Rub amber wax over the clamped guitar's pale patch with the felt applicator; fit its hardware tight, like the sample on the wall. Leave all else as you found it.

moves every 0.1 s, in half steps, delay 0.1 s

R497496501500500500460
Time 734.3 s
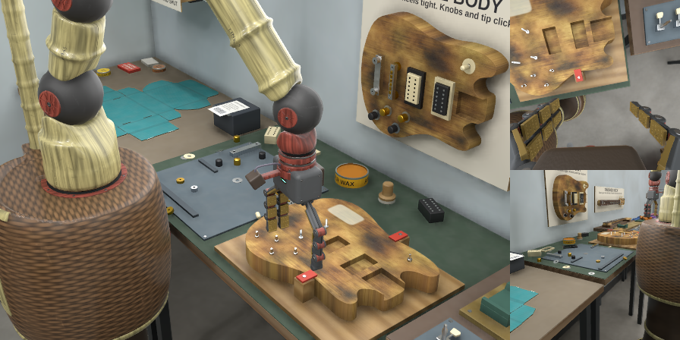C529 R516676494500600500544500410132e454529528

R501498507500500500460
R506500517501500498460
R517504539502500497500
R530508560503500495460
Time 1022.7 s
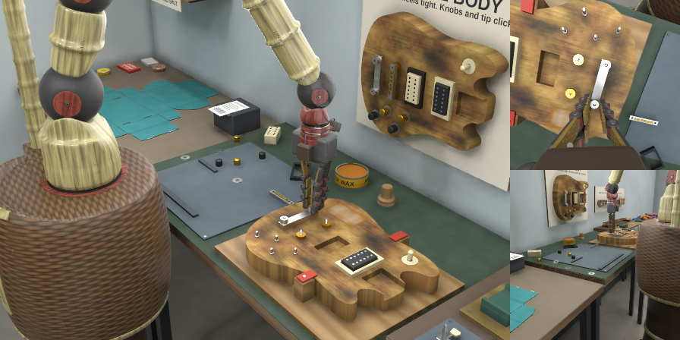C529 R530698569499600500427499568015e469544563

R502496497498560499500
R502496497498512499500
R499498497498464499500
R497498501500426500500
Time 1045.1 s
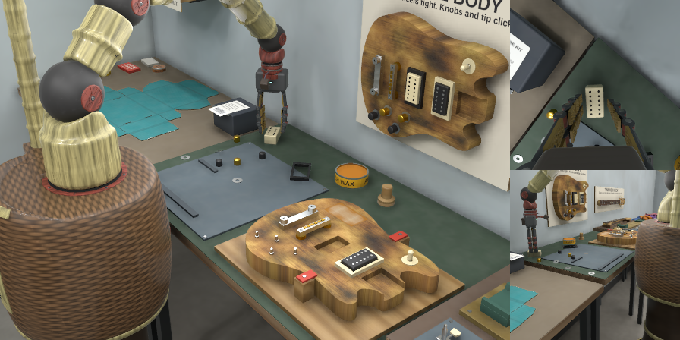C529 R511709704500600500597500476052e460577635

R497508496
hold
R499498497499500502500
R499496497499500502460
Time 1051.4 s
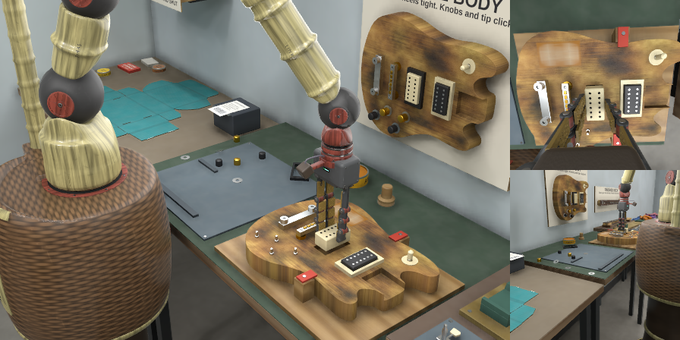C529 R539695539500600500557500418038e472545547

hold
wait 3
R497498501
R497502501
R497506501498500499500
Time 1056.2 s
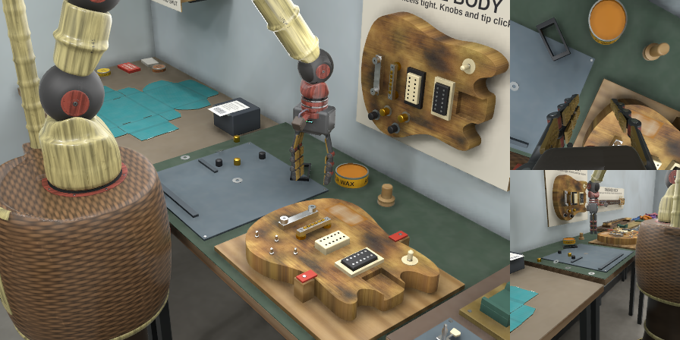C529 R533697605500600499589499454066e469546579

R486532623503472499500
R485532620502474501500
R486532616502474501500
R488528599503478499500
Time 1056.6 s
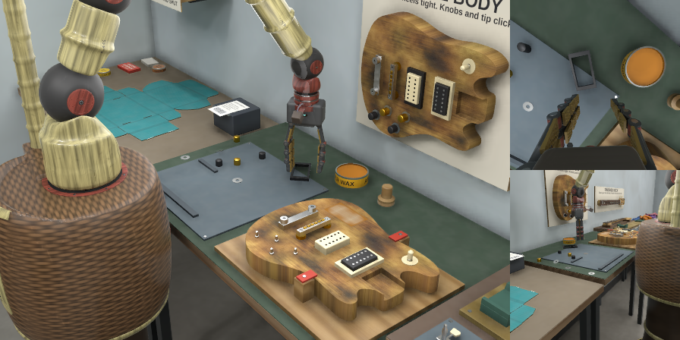C529 R530703628500600499595500470066e471554595

R492524576503484499500
R495516545504490500500
R497510521504494500500
hold
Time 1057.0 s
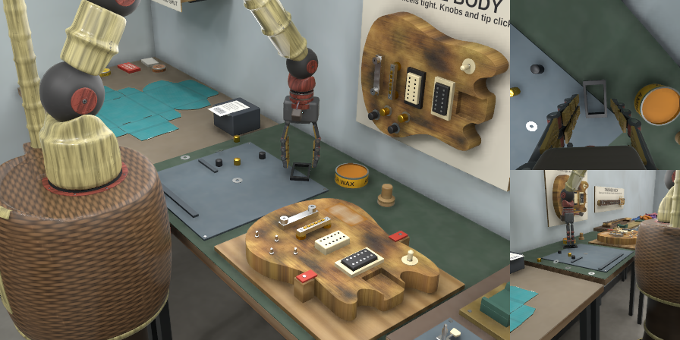C529 R529709647500600499599500483066e472561605

R499500497
R499498497
R498498499500500500500
hold
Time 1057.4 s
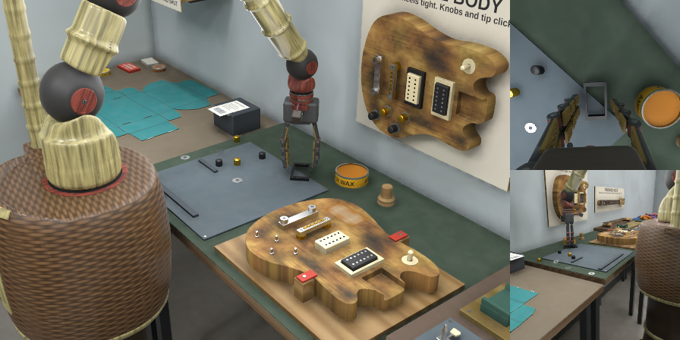C529 R529710647500600500599500484066e472562606

hold
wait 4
R500496496
R501496494
hold
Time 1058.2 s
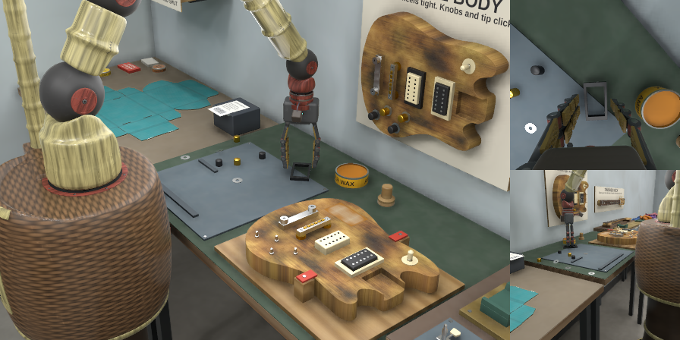C529 R529710647500600500599500484066e472562606

hold
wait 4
R497500496
R497506496
R499512497
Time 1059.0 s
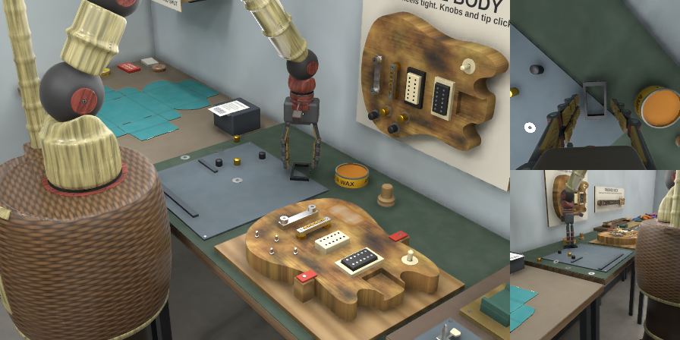C529 R529710647500600500599500484066e472562606

R501514498
R500512496
R498508495
hold
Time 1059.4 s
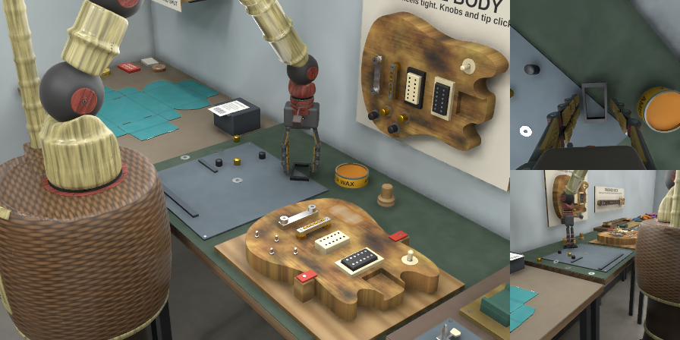C529 R529714646500600500599500484066e473564606

hold
R498496499500498500460
R498496499500498500460
R499496497500500500460
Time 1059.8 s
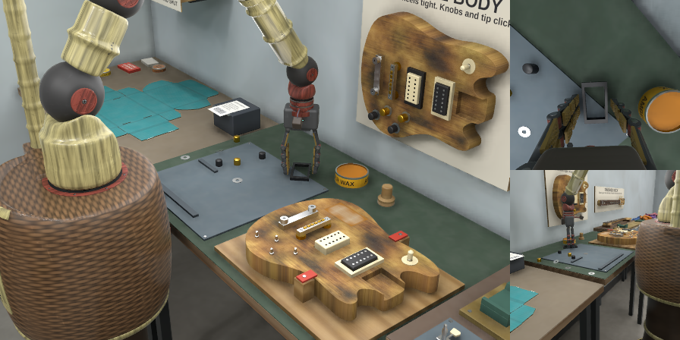C529 R529714646500600500599500484066e474564606

hold
hold
R499498497500500500460
R499498497500500500460
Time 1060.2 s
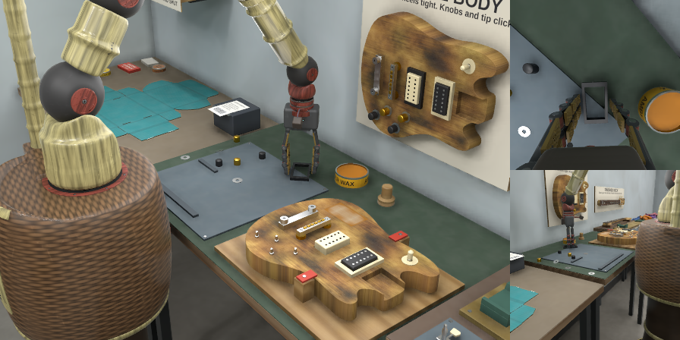C529 R529714646500600500599500484058e474564606

R499496497501500498460
R499496497501500498490
R498498499500500500490
R498498499500500500490
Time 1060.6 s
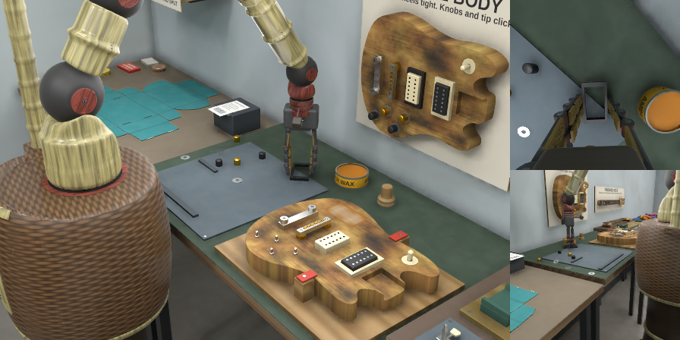C529 R529714646500600500599499484051e473564606

hold
R499498497
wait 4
R499494497
R499490497
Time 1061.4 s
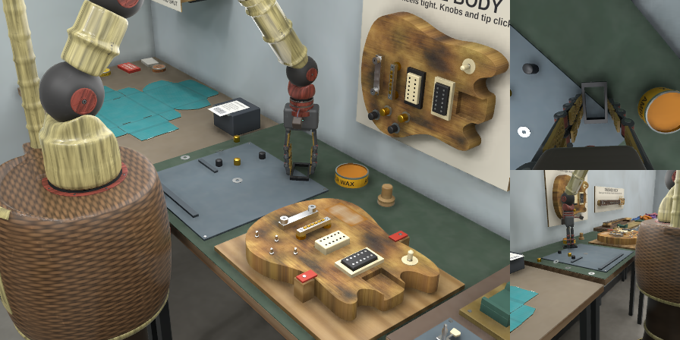C529 R529714646500600500599500484051e473564606

R499484497
R499478493
R501472478500504500500
R503466458502510501500
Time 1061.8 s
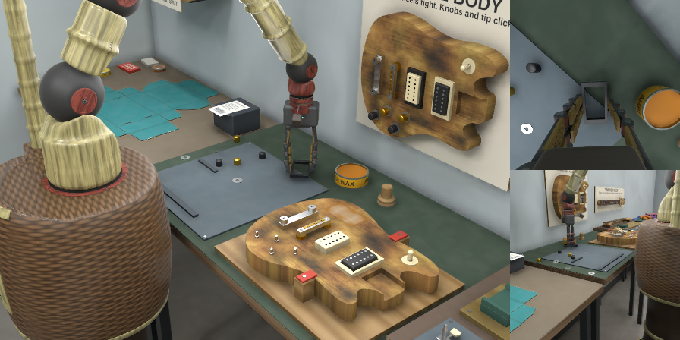C529 R529712646501600500599499484051e473563606

R506464428502516501500
R511460403500520500500
R512460385499524502500
R511460378497526501500
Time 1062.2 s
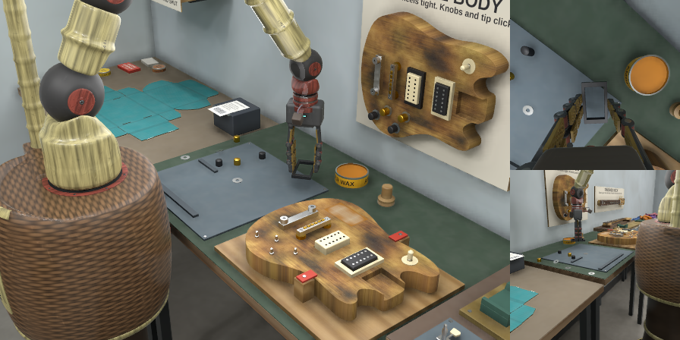C529 R530705632501600501596500474051e471555596

R511460373497526501500
R511460373497528501500
R511462373497528501500
R512464372498526499500
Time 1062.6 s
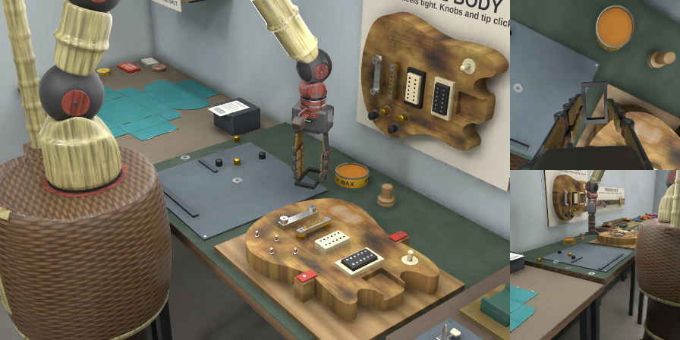C529 R532697605500600501589500455051e469547581

R515470371498526499500
R513480370497528501500
R513488370497528501500
R511494369497528501500
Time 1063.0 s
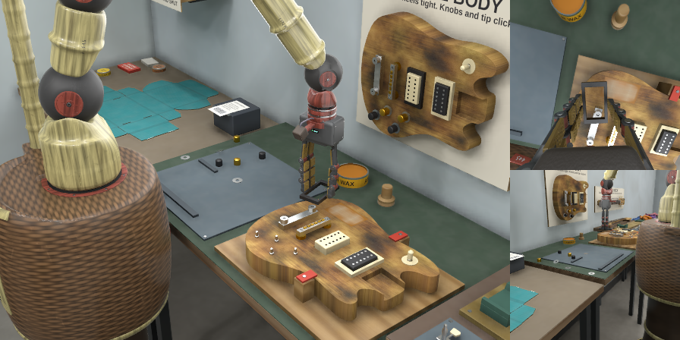C529 R535691574500600501577501436051e468542566

R510500371497528501500
R511506378498526499500
R510512400498522499500
R508516424497518498500
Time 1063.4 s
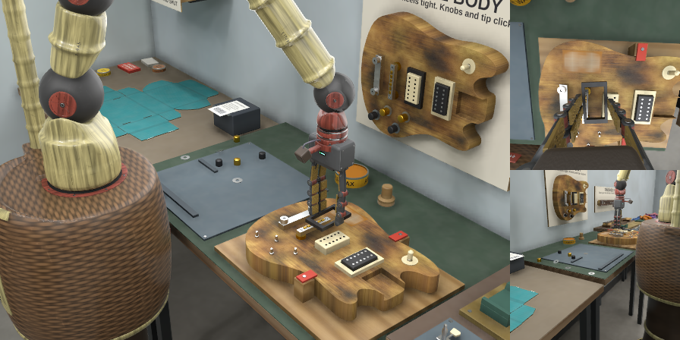C529 R538692547500600501563501422051e469542553

R504514456496510500500
R499510481497504501500
R498504495
hold
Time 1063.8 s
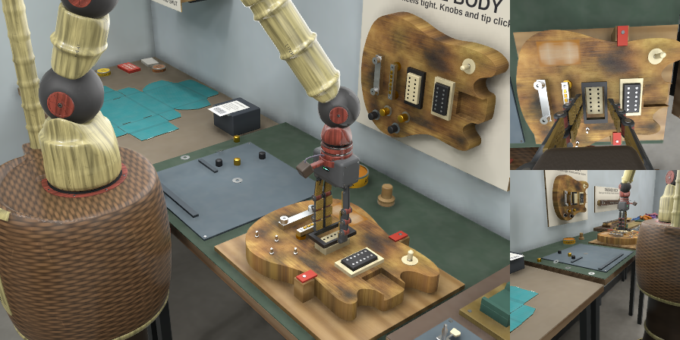C529 R539695539500600500557500418051e472545547

hold
hold
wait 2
R497496505
hold
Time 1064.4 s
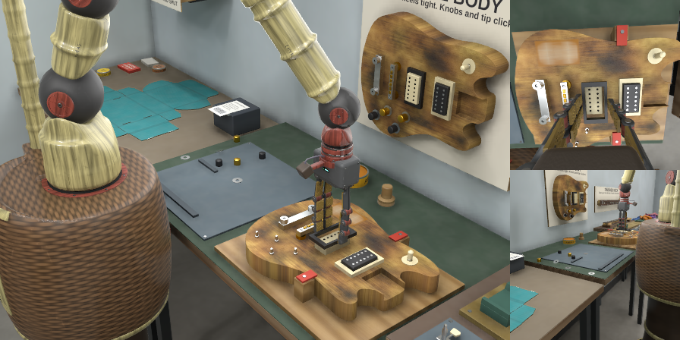C529 R539695538500600500557500418051e472545547

hold
hold
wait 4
R497498501501500498500
R496502503
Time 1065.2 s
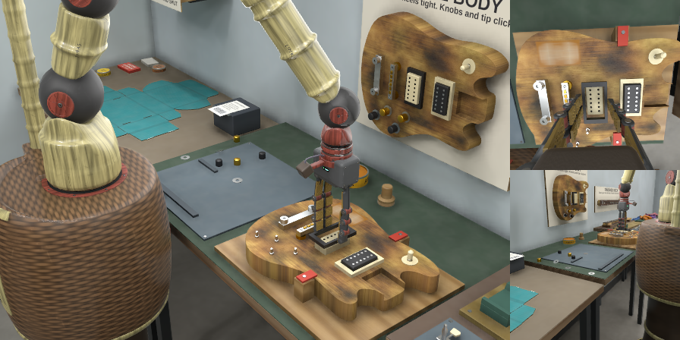C529 R539695539500600500557500418051e472545547

R496504503
R497506501
R500506500
R497506501
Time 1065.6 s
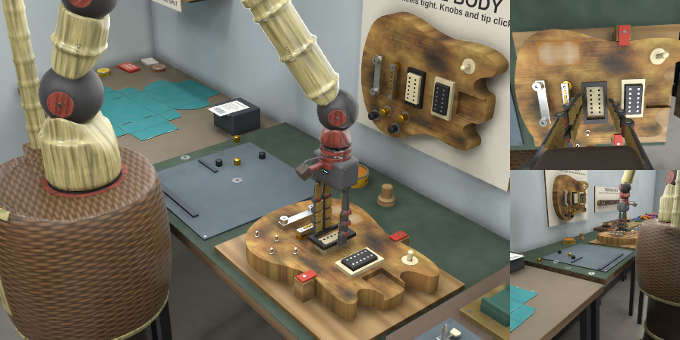C529 R538697539500600500557500418051e472546547

R497506501
R497506501
R497504501
R497504501
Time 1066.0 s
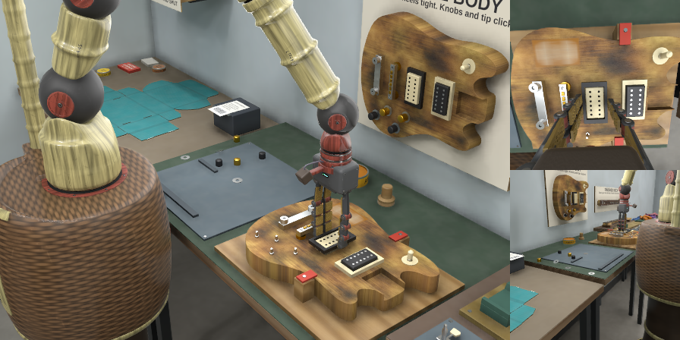C529 R539699539500600500557500418051e474547547

R497506501
R497506501
R497504501
hold
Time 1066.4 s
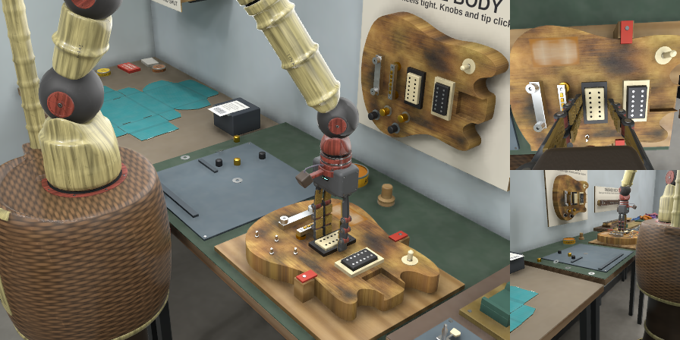C529 R539701539500600500557500418051e475548547

hold
R497498501500500500510
hold
hold
hold
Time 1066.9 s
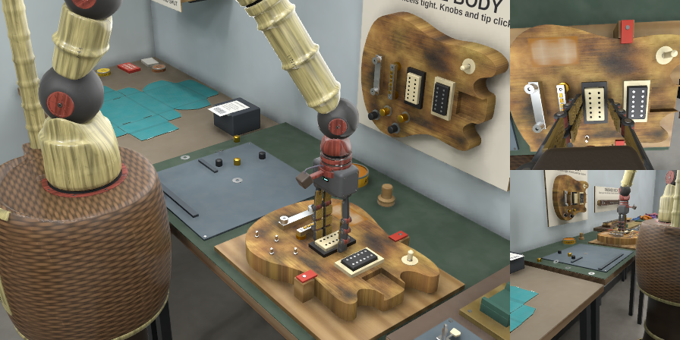C529 R539701539500600500557500418051e475549547

R497496501
hold
hold
hold
R497492501
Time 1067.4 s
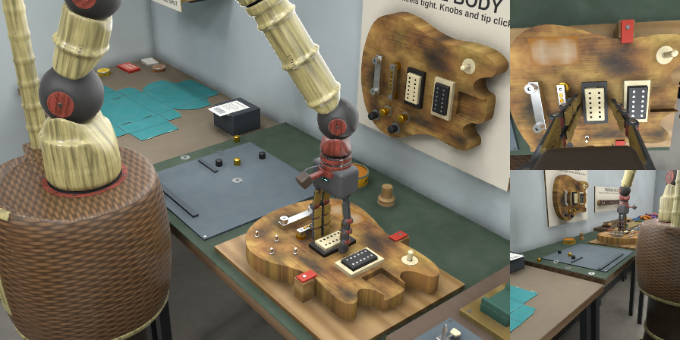C529 R539701539500600500557500418061e475549547

R497486501
R497478501
R495470504500500500475
R489464515
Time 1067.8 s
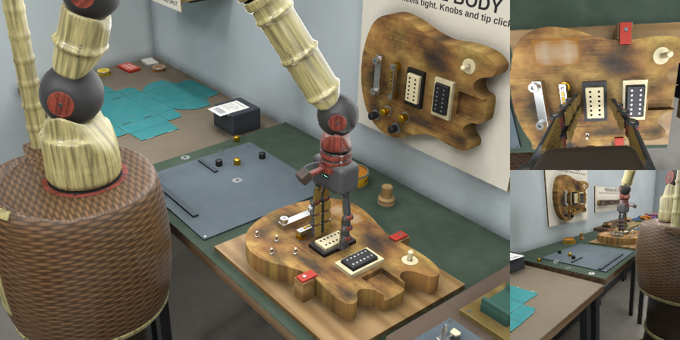C529 R539698539500600500557500418061e474547547

R482462531
R470468559
R460476581
R449486600
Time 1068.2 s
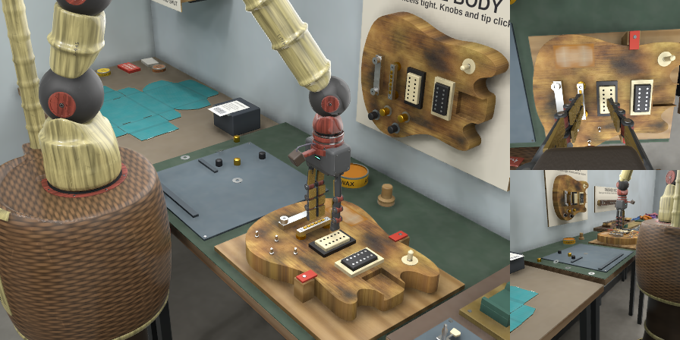C529 R535692546500600500557500418050e468542551

R446492609
R441498614502500501500
R443500615
R444504613503500502500
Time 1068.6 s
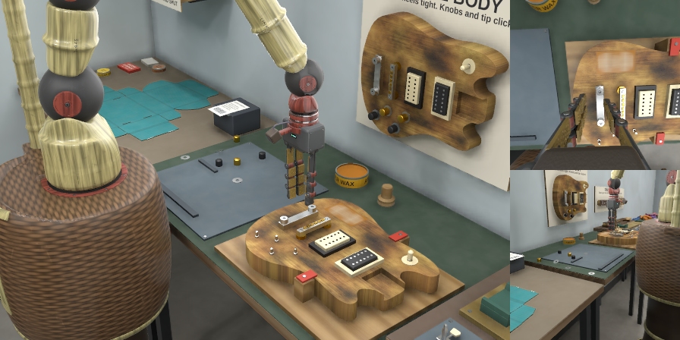C529 R524691569500600499557499418036e461538562

R442508612
R442512612
R442514612
R444516613
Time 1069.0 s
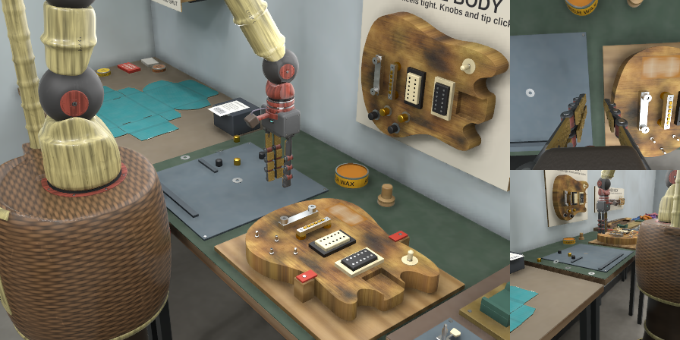C529 R511693597500600500557500418036e456537574

R444516613504500500500
R444514613
R445514611503500502500
R445516611
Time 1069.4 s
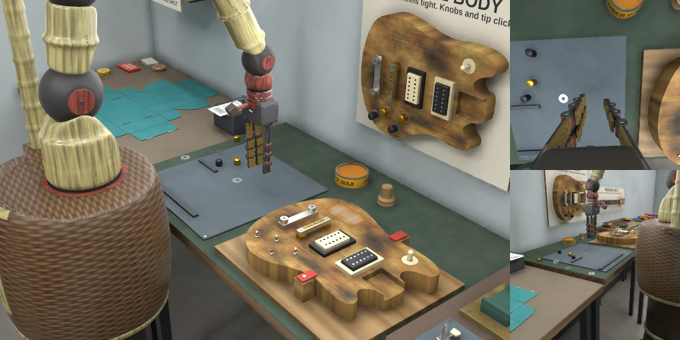C529 R499697622500600500557500418036e453539587

R445516611505500503500
R445514611
R445514611
R444514613
